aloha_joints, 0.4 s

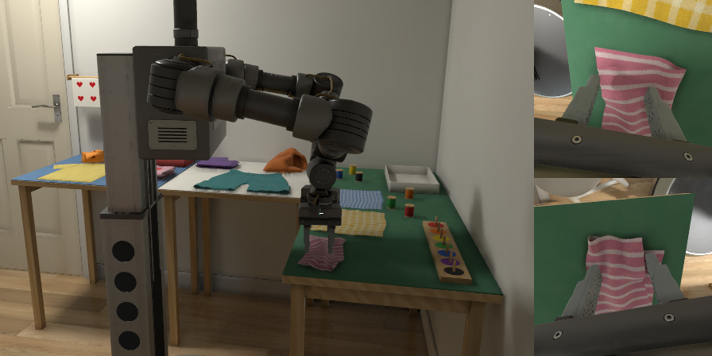R joints 80 12 -110 107 -72 -16 95, 410 -90 813, 0 0 -100, -100 0 0, 52. L joints 84 11 -117 106 -64 -13 75, 424 99 809, 0 0 -100, 96 -30 0, 52. Torso joints 766. Base. Camera 315 -1356 1332, -3 97 -25, 100 4 1
[1.467, 0.199, -2.040, 1.843, -1.119, -0.226, 1.315, 0.48, 1.398, 0.204, -1.923, 1.874, -1.249, -0.277, 1.656, 0.47, 0.766, 0.000, 0.000, 0.000]

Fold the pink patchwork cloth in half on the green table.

[1.417, 0.187, -2.061, 1.804, -1.093, -0.263, 1.438, 0.48, 1.335, 0.196, -1.931, 1.821, -1.231, -0.324, 1.759, 0.47, 0.764, 0.000, 0.000, 0.000]
